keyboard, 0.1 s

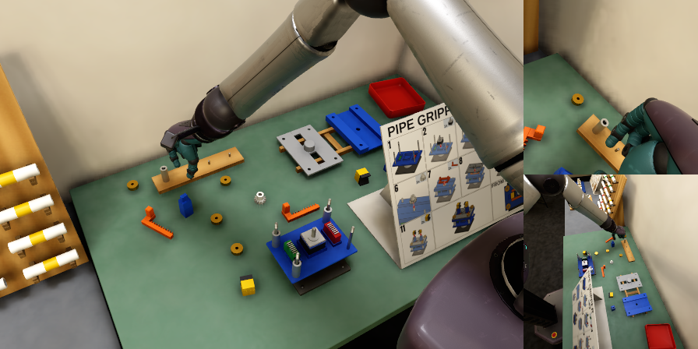R -164 697 669, -7 99 -7, -70 0 72, 17, tips 15 25 124, 15 69 125, 7 44 74, -10 41 66, -21 39 59. Camera 807, 0 73 68, 100 0 0

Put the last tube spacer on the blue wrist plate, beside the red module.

> a15 f3 w16 x1
